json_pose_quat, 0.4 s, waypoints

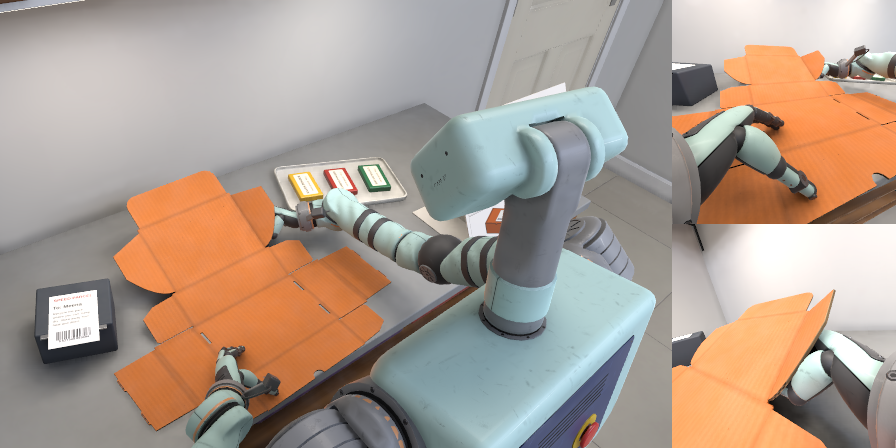R 656 -97 833, -7 88 -47, 96 19 20, 0, tips 14 35 89, 17 42 91, 5 37 56. L 385 74 815, 5 -75 -66, -100 -2 -5, 81, tips 12 11 103, 18 -89 104, 7 -92 105. Base. Camera -118 450 1669, 54 -56 -63, -66 -75 10
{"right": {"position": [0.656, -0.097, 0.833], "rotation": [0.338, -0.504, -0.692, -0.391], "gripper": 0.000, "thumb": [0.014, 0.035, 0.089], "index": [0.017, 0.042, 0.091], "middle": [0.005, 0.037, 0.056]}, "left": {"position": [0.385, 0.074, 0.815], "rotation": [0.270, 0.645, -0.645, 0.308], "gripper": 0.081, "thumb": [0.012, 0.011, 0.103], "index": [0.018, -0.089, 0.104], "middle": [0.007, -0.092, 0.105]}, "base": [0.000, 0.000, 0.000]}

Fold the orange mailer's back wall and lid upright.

{"right": {"position": [0.629, -0.096, 0.860], "rotation": [0.314, -0.396, -0.778, -0.375], "thumb": [0.018, 0.053, 0.077], "index": [0.020, 0.024, 0.076], "middle": [0.005, 0.038, 0.053]}, "left": {"position": [0.383, 0.073, 0.803], "rotation": [0.283, 0.652, -0.643, 0.287], "gripper": 0.073, "thumb": [0.010, 0.009, 0.104], "middle": [-0.007, -0.073, 0.107]}, "base": [0.000, 0.000, 0.001]}
